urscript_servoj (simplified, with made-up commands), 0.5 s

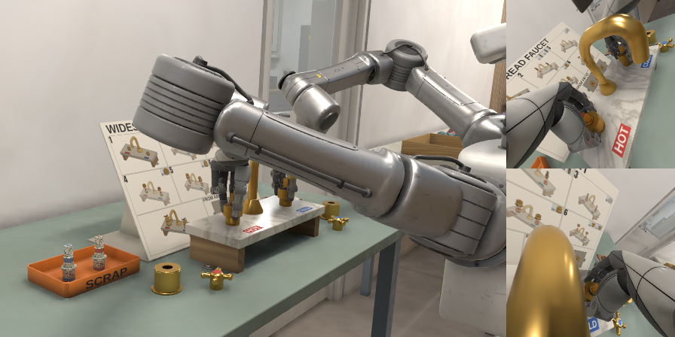R joints 113 49 -92 108 -98 92 -65, 559 -95 108, 0 -1 -100, 81 -58 0, 35, tips 14 24 134, 27 75 136, 7 76 135, -11 44 65. L joints 101 69 -86 112 -90 52 -147, 557 109 107, -1 0 -100, -81 59 1, 35, tips 14 -25 134, 26 -77 136, 7 -76 136, -11 -43 67. Torso joints 556. Base. Camera -112 997 428, 56 -80 -21, -81 -58 5
right: servoj([1.9770, 0.8584, -1.6117, 1.8871, -1.7177, 1.6040, -1.1331])
right: rq_move(169)
right: set_thumb([0.014, 0.024, 0.134])
right: set_index([0.027, 0.075, 0.136])
right: set_middle([0.007, 0.076, 0.135])
right: set_ring([-0.011, 0.044, 0.065])
left: servoj([1.7638, 1.2070, -1.5056, 1.9573, -1.5690, 0.8991, -2.5653])
left: rq_move(168)
left: set_thumb([0.014, -0.025, 0.134])
left: set_index([0.026, -0.077, 0.136])
left: set_middle([0.007, -0.076, 0.136])
left: set_ring([-0.011, -0.043, 0.067])
set_torso([0.556])
set_base([0.000, 0.000, 0.0000])

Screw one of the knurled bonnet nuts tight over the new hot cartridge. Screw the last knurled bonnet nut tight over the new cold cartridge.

right: servoj([1.8089, 1.1549, -1.5118, 1.9757, -1.6762, 0.9827, -2.2954])
right: rq_move(173)
right: set_thumb([0.015, 0.026, 0.134])
right: set_index([0.025, 0.072, 0.136])
right: set_middle([0.007, 0.075, 0.135])
right: set_ring([-0.011, 0.044, 0.072])
left: servoj([1.9583, 0.9346, -1.5950, 1.9468, -1.7597, 1.5244, -1.2771])
left: rq_move(170)
left: set_thumb([0.014, -0.025, 0.135])
left: set_index([0.026, -0.074, 0.136])
left: set_middle([0.007, -0.073, 0.136])
left: set_ring([-0.011, -0.043, 0.072])
set_base([0.000, 0.000, 0.0005])
